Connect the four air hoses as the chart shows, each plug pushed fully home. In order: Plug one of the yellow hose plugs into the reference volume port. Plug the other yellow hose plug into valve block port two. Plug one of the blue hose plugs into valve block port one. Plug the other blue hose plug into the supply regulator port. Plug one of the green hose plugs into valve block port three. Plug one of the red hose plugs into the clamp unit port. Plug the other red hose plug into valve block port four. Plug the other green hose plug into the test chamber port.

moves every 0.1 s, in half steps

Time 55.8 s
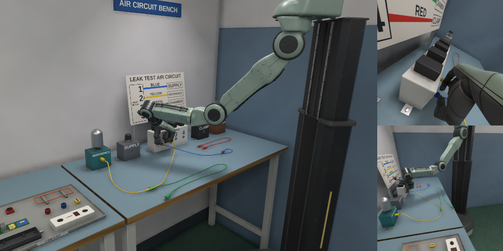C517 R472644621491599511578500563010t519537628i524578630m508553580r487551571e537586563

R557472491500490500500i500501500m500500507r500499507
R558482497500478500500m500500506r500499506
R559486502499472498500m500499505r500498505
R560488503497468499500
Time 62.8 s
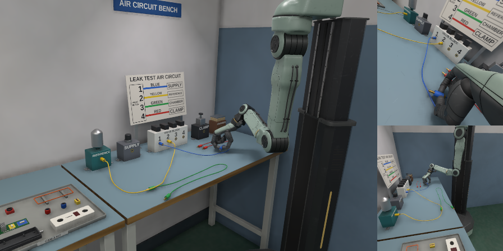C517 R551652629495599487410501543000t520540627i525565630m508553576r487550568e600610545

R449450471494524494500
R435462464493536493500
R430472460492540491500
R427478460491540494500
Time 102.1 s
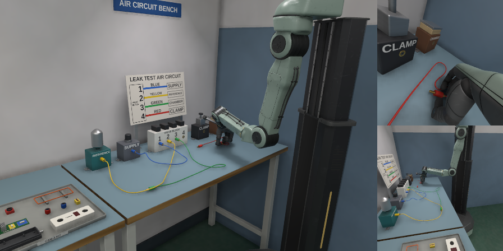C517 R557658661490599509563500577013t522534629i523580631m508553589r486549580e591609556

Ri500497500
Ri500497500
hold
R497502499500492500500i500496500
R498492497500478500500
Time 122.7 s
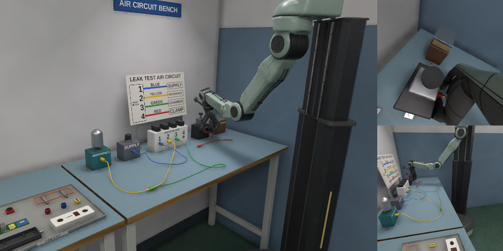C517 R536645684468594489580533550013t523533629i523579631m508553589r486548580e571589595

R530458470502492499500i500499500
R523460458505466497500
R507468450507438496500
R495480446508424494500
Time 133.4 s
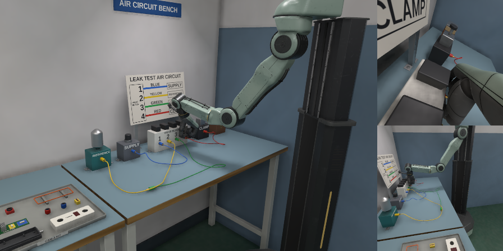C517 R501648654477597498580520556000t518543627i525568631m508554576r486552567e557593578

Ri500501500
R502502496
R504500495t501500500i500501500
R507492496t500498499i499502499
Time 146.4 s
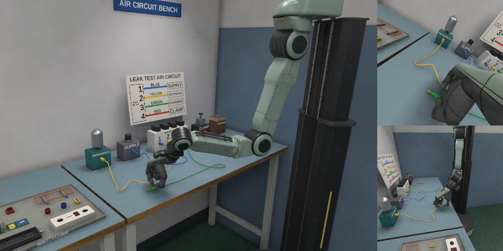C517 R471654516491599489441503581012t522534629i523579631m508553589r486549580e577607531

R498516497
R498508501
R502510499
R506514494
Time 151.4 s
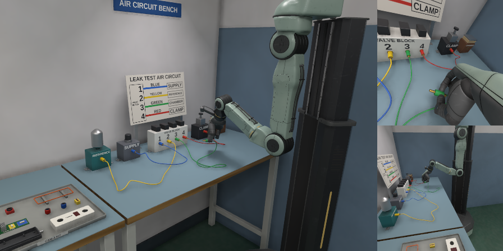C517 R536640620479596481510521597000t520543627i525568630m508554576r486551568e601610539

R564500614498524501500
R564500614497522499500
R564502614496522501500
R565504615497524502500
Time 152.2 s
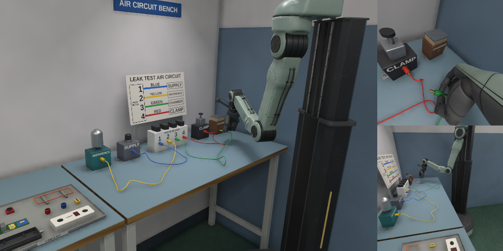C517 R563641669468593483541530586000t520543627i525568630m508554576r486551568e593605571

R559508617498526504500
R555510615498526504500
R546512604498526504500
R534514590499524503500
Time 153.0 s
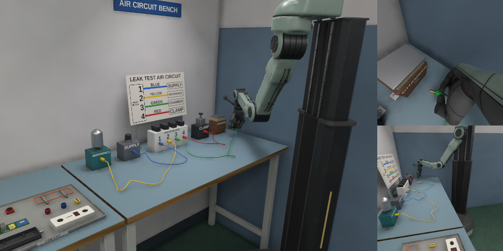C517 R577646703460591488560536572000t520543627i525568630m508554576r486551568e594591600

hold
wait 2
R500500500
hold
hold
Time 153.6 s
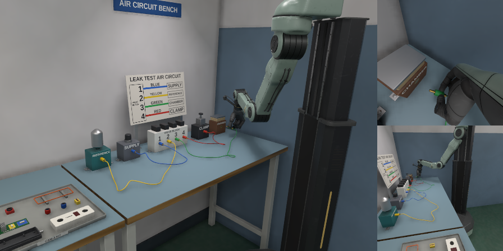C517 R577646703461591489560535572000t520543627i525568630m508554576r486551568e594591599

R492502506497510495500
R483504511492522491500
R478504514491526489500
R478504514491526489500
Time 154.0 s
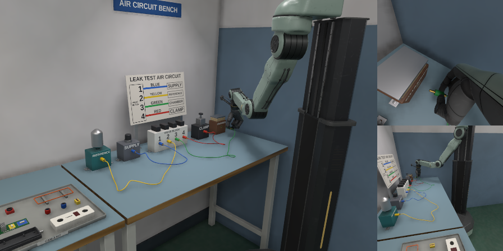C517 R574647705464593489571535561000t520543627i525568630m508554576r486551568e590587604

R478504514491524489500
R480504513491522489500
R483502514496514493500
R485500513
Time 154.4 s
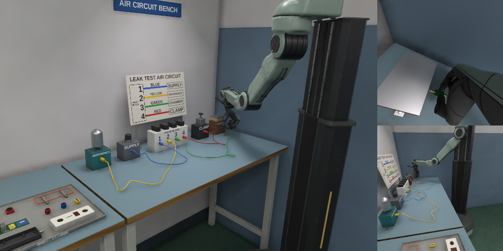C517 R570648708468594489582533547000t520543627i525568630m508554576r486551568e584579613

R489498512
R491498508500500500500
R491498508
R493500507
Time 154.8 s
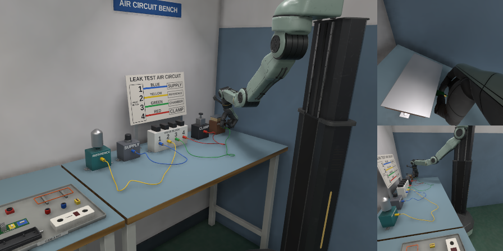C517 R568648710468594489582533547000t520543627i525568630m508554576r486551568e583575615

R494500506
hold
hold
R490498507
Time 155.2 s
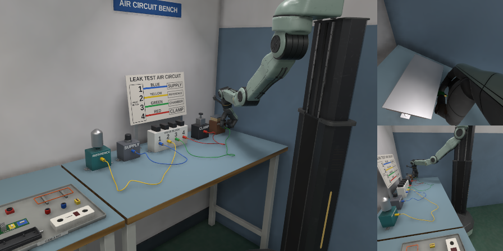C517 R567648711468594489582533547000t519543627i525569630m508554576r486551568e582574616

R483496511
R480494513
R479496512
R474492515
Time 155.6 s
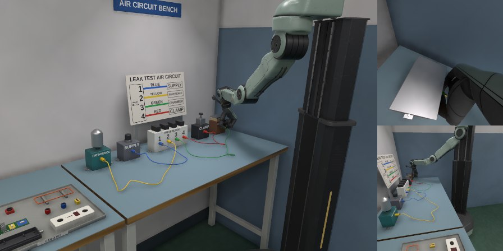C517 R566648712468594488582533546000t518544627i524569630m508554576r486551568e581571618

R472492516
R473494513
hold
hold
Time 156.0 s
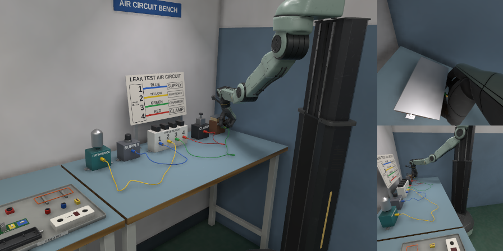C517 R565648713468594489582533546000t516545627i524569630m508554576r486551568e580570619

R476494511
hold
R473492513
R471492517
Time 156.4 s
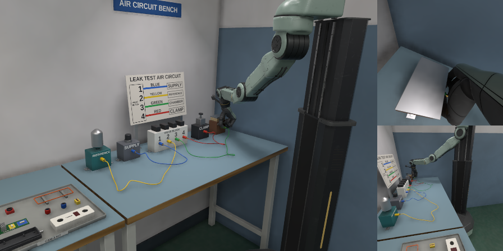C517 R565647713468594489583534545000t515546626i524570630m508554576r486551568e580569620

R469492518
R471494514
R475494512
hold
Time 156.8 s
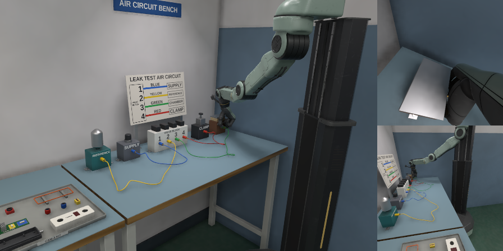C517 R564648714468594489582534546000t515546626i524570631m508554576r486551568e580567621

hold
R471492514
R468492517
R474494515
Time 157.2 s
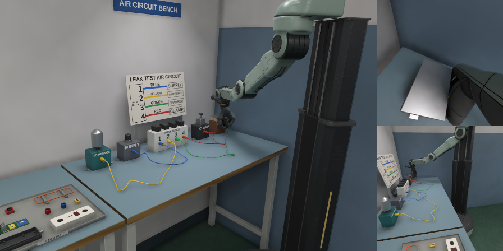C517 R564648714468594488582534545000t514546626i524570631m508554576r486551568e579566622

R483496511
R494500506
R503500498
R503502498
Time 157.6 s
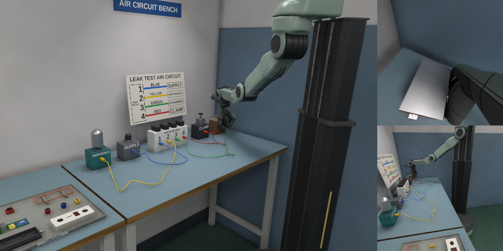C517 R564648714468594489582533547000t516545627i525569631m508554576r486551568e580569620

R501502497
R502500499
hold
Rt508521488i505477486r500501500
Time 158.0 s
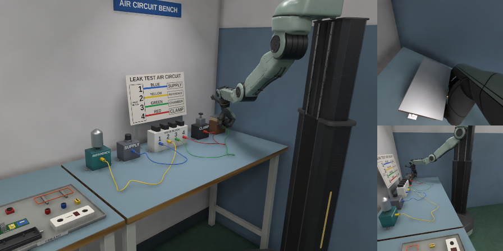C517 R564648714468594489582533547000t516545627i525569631m508554576r486551568e580569620

R503502498t503508496i502491496r500501500
Rt500501500i501500500r500499500
R504502495t501500500i500501500r500499500
R504502495i499501500
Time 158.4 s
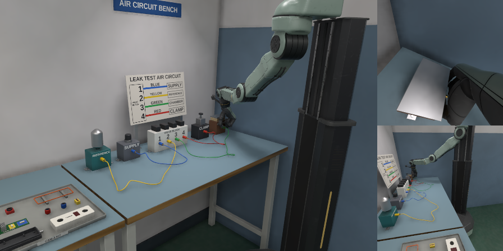C517 R565647714468594489582533547001t516542628i525570631m508554576r486551568e581570619

R504502495t500500499i499501499
R504500495t499498499i499503499
R507492496t501494500i499507499m500499504r500499503
R513482494t505490501i499510500m500499508r500499506
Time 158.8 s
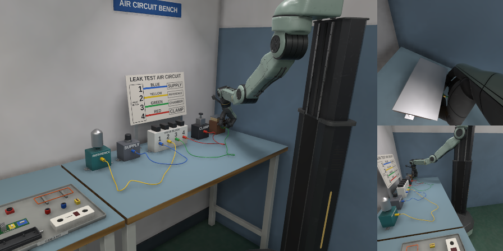C517 R566646713468594489582533547007t517538627i524576630m508553579r486550570e581571618

R524466489t505489501i499510500m500498509r500499506
R533452478t504489502i499509500m500500507r500499507
R533444466t501490501i498509500m500500505r500499506
R524444457t500491506i498509505
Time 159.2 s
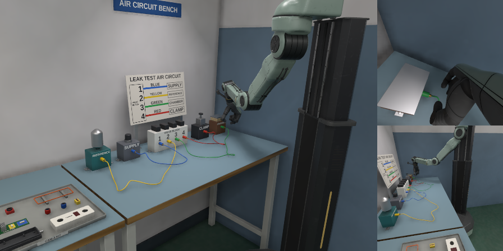C517 R573636707468594490582533547027t521524629i522588631m508552588r486548578e585579612

R519444453t499494505m500500502r500500502
R510442447
R503440440t499499501
R500452450
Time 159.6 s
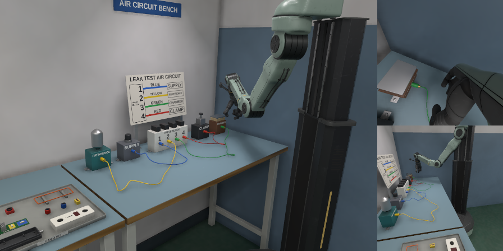C517 R575623695468594490582533547034t520520634i521593635m508552589r486549579e587587604

R498470468t501500500
R497486485t501500500
hold
R500500500
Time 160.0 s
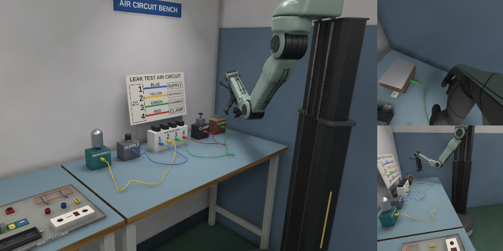C517 R574620692468594489582533547034t521520634i521593635m508552589r486549579e587588602

hold
hold
hold
hold
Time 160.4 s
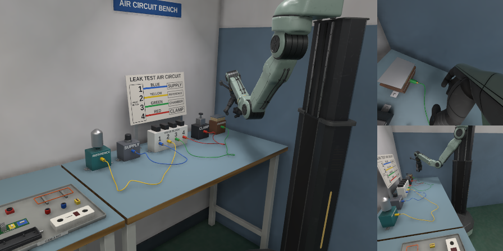C517 R574620692468594489582533547034t521520634i521593635m508552589r486549579e587588602

hold
hold
hold
hold
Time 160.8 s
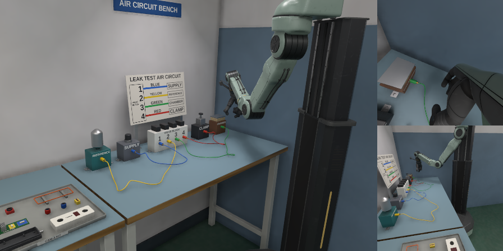C517 R574620692468594489582533547034t521520634i521593635m508552589r486549579e587588602

hold
hold
hold
hold
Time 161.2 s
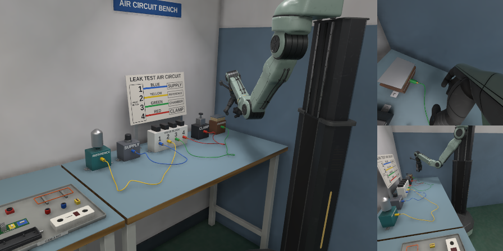C517 R574620692468594489582533547034t521520634i521593635m508552589r486549579e587588602

done
